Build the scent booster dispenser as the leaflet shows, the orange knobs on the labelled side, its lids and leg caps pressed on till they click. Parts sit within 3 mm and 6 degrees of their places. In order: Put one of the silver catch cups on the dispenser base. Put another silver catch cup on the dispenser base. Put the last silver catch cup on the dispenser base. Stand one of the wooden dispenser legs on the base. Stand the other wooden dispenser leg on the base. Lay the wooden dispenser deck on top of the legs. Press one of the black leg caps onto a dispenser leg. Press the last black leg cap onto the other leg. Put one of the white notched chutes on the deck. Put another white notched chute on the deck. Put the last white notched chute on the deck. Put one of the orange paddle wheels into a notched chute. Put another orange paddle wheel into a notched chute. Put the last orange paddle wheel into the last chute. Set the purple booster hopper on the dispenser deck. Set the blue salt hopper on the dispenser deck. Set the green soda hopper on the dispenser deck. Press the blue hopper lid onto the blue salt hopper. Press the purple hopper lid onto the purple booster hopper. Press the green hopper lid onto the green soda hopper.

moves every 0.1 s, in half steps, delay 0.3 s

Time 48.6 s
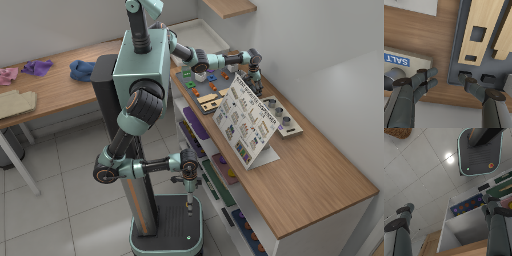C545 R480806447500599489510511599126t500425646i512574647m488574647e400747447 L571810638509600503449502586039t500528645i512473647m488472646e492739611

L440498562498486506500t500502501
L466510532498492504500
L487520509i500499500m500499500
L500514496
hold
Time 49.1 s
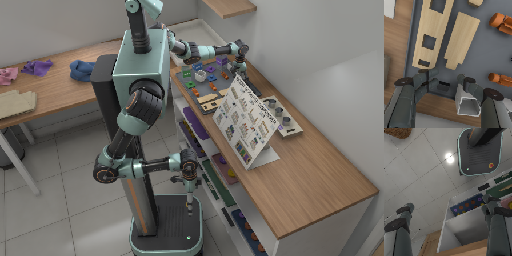C545 R480806447500599489510511599126t500425646i512574647m488574647e400747447 L551810660500600500436500577035t500526645i512475647m488475647e481736625

hold
hold
L498508500
L500520500502500500500
L500528498
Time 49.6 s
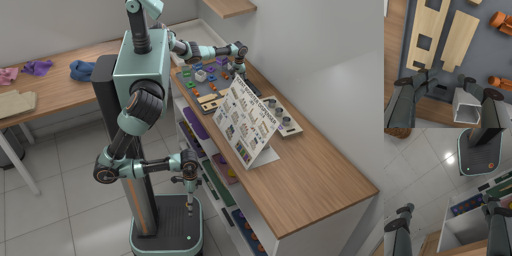C545 R480806447500599489510511599126t500425646i512574647m488574647e400747447 L551813660500600500435500576036t500527646i512474647m488474647e482735625

L500530498
L498528498
L498522498
L498514498
L498510498
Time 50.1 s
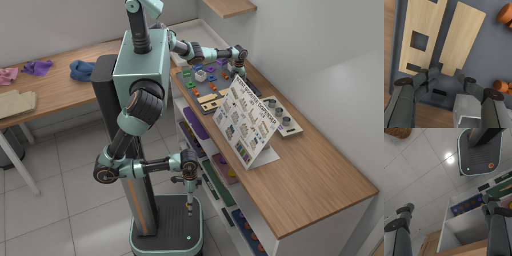C545 R480806447500599489510511599126t500425646i512574647m488574647e400747447 L551820660499600500435500576036t500527646i512474647m488474647e486735623

hold
hold
Lt500495500i500504500m500504500
Li500505500m500505500
Lt500494500i500505500
Lt500495500i500505500m500505500
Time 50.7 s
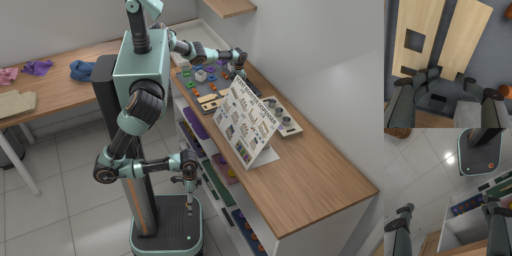C545 R480806447500599489510511599126t500425646i512574647m488574647e400747447 L551823660500600500435500576036t500527646i512475647m488474647e489734621

Lt500497499i500502499m500501499
Lt500495498i500504499m500504499
Lt500492497i500507498m500505498
Lm500505499
Lt500493498i500508498m500504499
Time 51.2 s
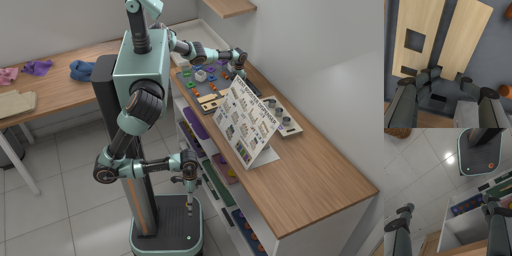C545 R480806447500599489510511599126t500425646i512574647m488574647e400747447 L551823660500600500435500576024t500521646i512479647m488480646e489734621

Li500509498
Lm500502500
hold
Lt500493498
L500496500t500494498i500508498
L500488500t500496499i500507498m500499500
L498476498t500497500i500506499m500498501
L496464498t500498500m500497501
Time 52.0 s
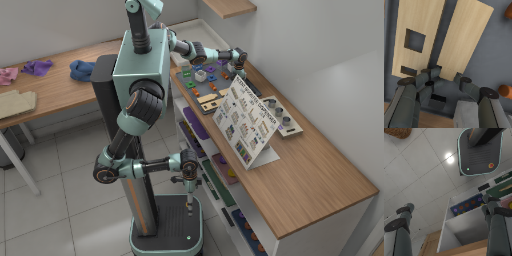C545 R480806447500599489510511599126t500425646i512574647m488574647e400747447 L551823660500600500435500576018t500518645i512479647m488486645e489734621

L496454498i500505499
L496434498t500498499m500498500
L490418495t500499499i500504498m500498500
L465424486i500504499
L442436476
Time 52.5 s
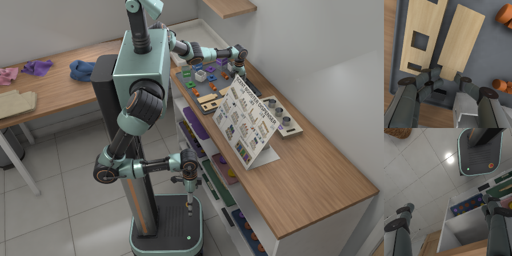C545 R480806447500599489510511599126t500425646i512574647m488574647e400747447 L551817660500600500435499576020t500519646i512479647m488484646e484735623

L424450469
L419464466
L428480469498500500500
L446490476
L463496483
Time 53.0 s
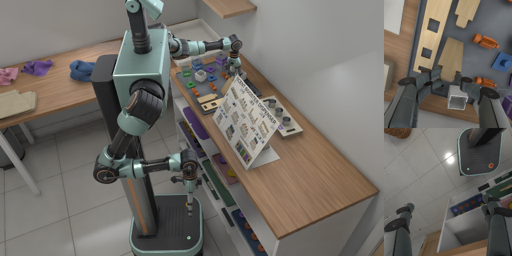C545 R480806447500599489510511599126t500425646i512574647m488574647e400747447 L541799656500600501435499576022t500520645i512480647m488482646e464734635

L473498486
L479500489
L483500491
hold
L496498498
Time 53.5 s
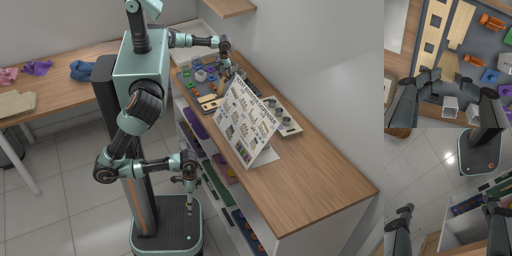C545 R480806447500599489510511599126t500425646i512574647m488574647e400747447 L528796650500600501435499576022t500520645i512480647m488482646e450724645

hold
hold
L492500497
L485500493
L481498491
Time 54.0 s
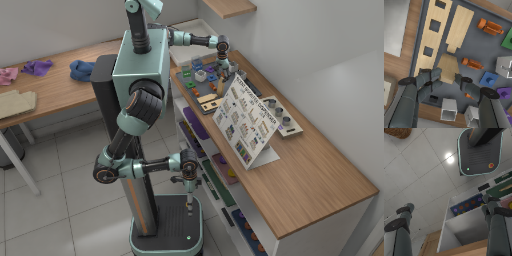C545 R480806447500599489510511599126t500425646i512574647m488574647e400747447 L526797649500600500435500576022t500520645i512480647m488482646e448722646

L481498491
L483498493
L485498493
hold
L496498496
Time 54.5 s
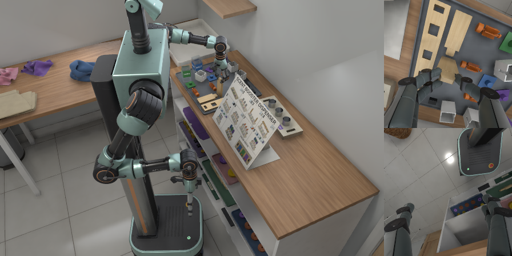C545 R480806447500599489510511599126t500425646i512574647m488574647e400747447 L522797648500600500435500576022t500520645i512480647m488482646e446718648

hold
hold
hold
hold
L500498498
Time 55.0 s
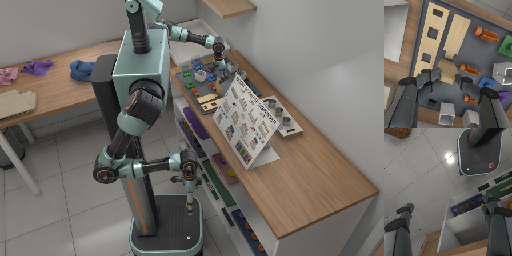C545 R480806447500599489510511599126t500425646i512574647m488574647e400747447 L521797647500600500435500576022t500520645i512480647m488482646e445715650

L500498496
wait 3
Lt500499500i500502499
Lt500501500i500501500
Lt500502500i500498500m500498500
Lt500503500i500497500m500497500
Lt500504500i500495500m500495500
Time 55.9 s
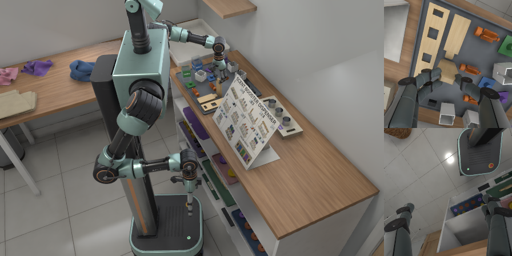C545 R480806447500599489510511599126t500425646i512574647m488574647e400747447 L521797647500600500435500576022t500520645i512480647m488482646e445715650

Lt500505500i500495500m500495500
Lm500495501
hold
hold
Lm500498500
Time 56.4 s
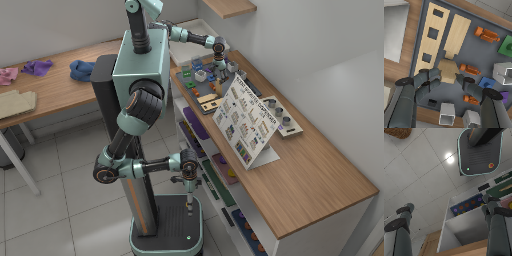C545 R480806447500599489510511599126t500425646i512574647m488574647e400747447 L521797647500600500435500576034t500526646i512474647m488477646e445715650

L500496498m500499500
L500492498
hold
hold
L498498498
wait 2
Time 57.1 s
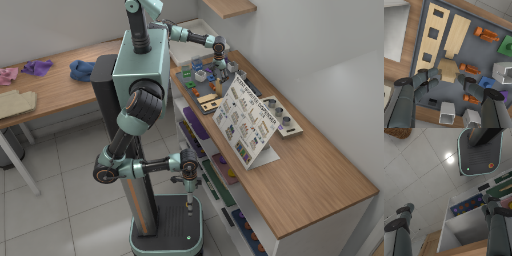C545 R480806447500599489510511599126t500425646i512574647m488574647e400747447 L521796647500600500435500576036t500527646i512474647m488474647e445714650

L500484498
L500470498500498500500
L498462496502488502500
L496464494504476502500t500497500i500503499m500503500
L497474492508460501500t500496499i500504499
L497486490510448503500t500497500i500503500
L497492488510442503500t500496499i500504499m500503499
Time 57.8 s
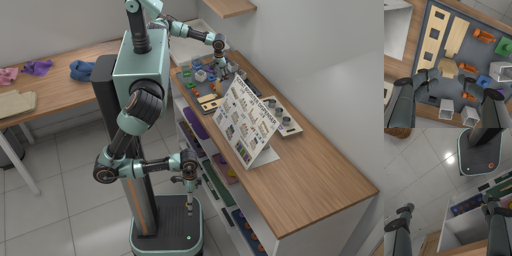C545 R480806447500599489510511599126t500425646i512574647m488574647e400747447 L521792647499600501433499574036t500527646i512474647m488474647e446707653

L499492490512438501500t500500501i500501500m500501500
L501490490514440499500m500499500
L503488490516440497500m500499501
L505486488516440495500
L505486488516440495500i500499500
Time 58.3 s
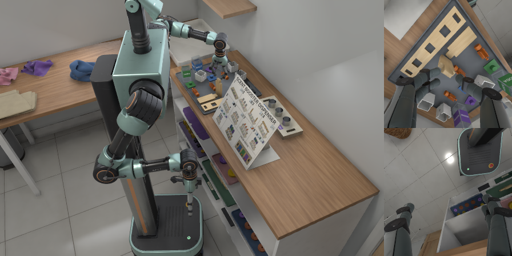C545 R480806447500599489510511599126t500425646i512574647m488574647e400747447 L520788645495600509407492536028t500523645i512478646m488478646e447711652

L505484488516440493500
L505482488515442491500
L503488490515448491500
L501496492512456493500
L500508498506474496500
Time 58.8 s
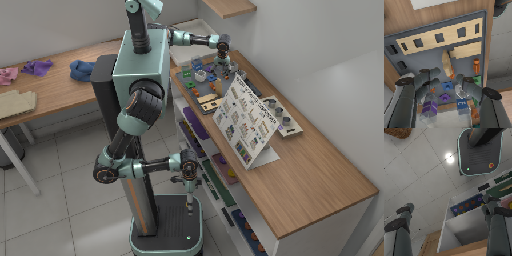C545 R480806447500599489510511599126t500425646i512574647m488574647e400747447 L522785643492598519402496480030t500524646i512477646m488477647e449723646

L498518502
L496514502502500500500
hold
hold
hold
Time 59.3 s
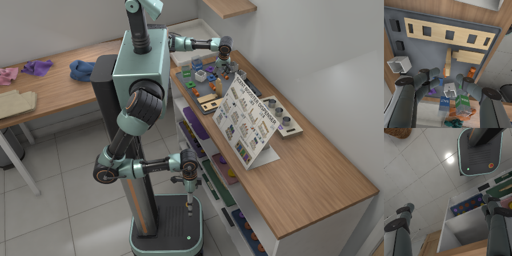C545 R480806447500599489510511599126t500425646i512574647m488574647e400747447 L523785642490597524413503451030t500524646i512477646m488477647e450729641

L498512502500500500500
L496530506
L493544509500498500500
L493546511
L493544511
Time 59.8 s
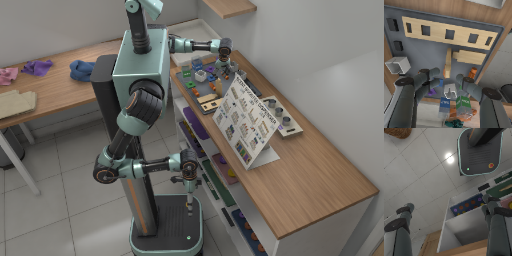C545 R480806447500599489510511599126t500425646i512574647m488574647e400747447 L522788643490597524413503451030t500524646i512477646m488477647e450731640

L495536508
L496526504
L496520504t500494499i500504500m500505499
L496514502m500506499
L498508500t500494499i500504500
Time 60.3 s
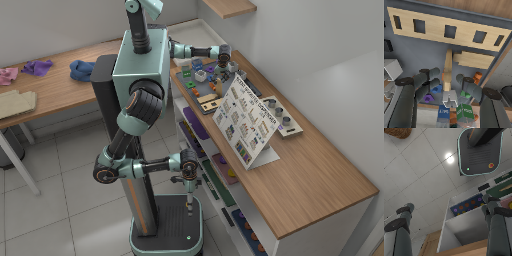C545 R480806447500599489510511599126t500425646i512574647m488574647e400747447 L521799645490597524413503450030t500524646i512477646m488477647e448736636

L500502500t500495500i500504500m500505500
Lt500496500i500504500m500504500
L498498498t500496500i500504500m500504500
L498498498t500495500i500504500m500504500
Li500504500m500504500
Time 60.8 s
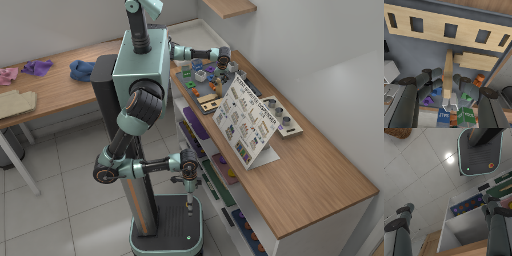C545 R480806447500599489510511599126t500425646i512574647m488574647e400747447 L521802646490597524413503450018t500517645i512482646m488483646e448737635

Lt500501500i500504500m500499500
Lt500496498i500503499m500503499
Lt500487494i500509496m500510496
L500496498t500478489i500514493m500516493
L504478498500502500500t500477488i500516492m500517492
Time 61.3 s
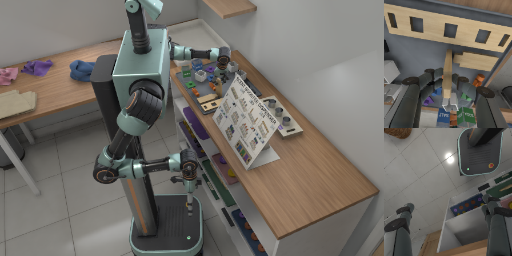C545 R480806447500599489510511599126t500425646i512574647m488574647e400747447 L521802646490596524413503450012t500515646i512486647m488485647e448737635

L512458499498508498500i500516493m500517492
L538456501496526498500t500479489
L562464504492544499500
L580476500492554497500m500517493
L586486496494560496500
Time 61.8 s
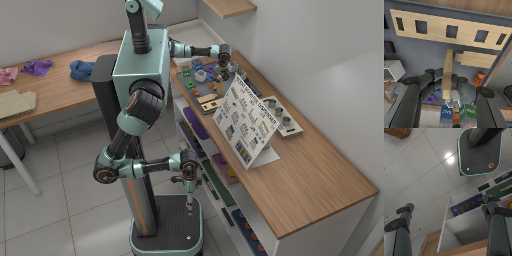C545 R480806447500599489510511599126t500425646i512574647m488574647e400747447 L523797646492597524411503455008t500512644i512487646m488487646e448735637

L589492488494562496500
L587494484496564496500
L583492478498564496500
L582492474500564496500
L582490468502564494500
